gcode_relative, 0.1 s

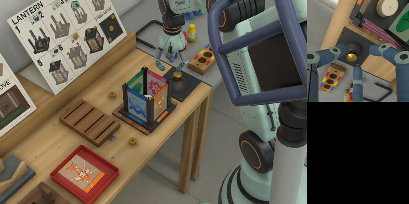R 329 -316 171, -2 1 -100, 95 -31 -2, 44, tips 0 -31 147, 26 15 146, -26 15 147. Base. Camera 59 656 1099, 22 -63 -74, -94 -33 0

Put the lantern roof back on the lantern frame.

G91 G1 X-1.5 Y-18.8 Z-11.9 A-0.2 B-0.4 C0.0 S44.4
